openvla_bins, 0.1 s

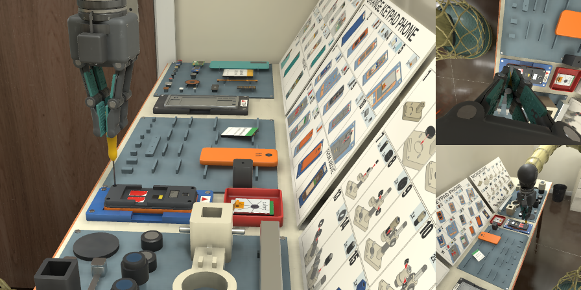R -151 -36 797, -1 92 39, 98 9 -20, 6. Base. Camera 404, 0 -92 -39

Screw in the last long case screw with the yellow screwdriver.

128 128 128 128 92 112 0 128 128 128
